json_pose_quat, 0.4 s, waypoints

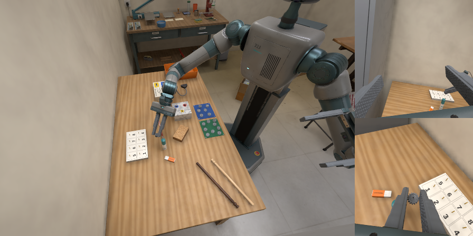R 732 -139 146, 62 32 -71, 47 -88 1, 23. L 457 379 452, 86 -50 -7, -45 -82 34, 128. Base. Camera 932 338 864, -38 -53 -76, -80 61 -2
{"right": {"position": [0.732, -0.139, 0.146], "rotation": [0.087, -0.897, -0.228, -0.368], "gripper": 0.023}, "left": {"position": [0.457, 0.379, 0.452], "rotation": [0.290, 0.729, -0.063, 0.617], "gripper": 0.128}, "base": [0.000, 0.000, 0.000]}

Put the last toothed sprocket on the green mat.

{"right": {"position": [0.573, -0.100, 0.127], "rotation": [0.138, -0.860, -0.354, -0.341], "gripper": 0.019}, "left": {"rotation": [0.289, 0.729, -0.063, 0.617]}}
